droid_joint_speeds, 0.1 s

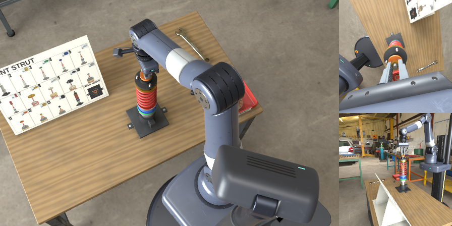R joints 4 25 87 0 69 102, 486 -29 405, 0 0 -100, 96 -28 0, 18. Torso joints 541. Base. Camera -39 360 1584, 28 -28 -92, -64 -77 4

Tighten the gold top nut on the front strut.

[0.01, 0.01, 0.00, 0.01, -0.01, 2.18, 1.00, 0.000, 0.000, 0.000, 0.00]
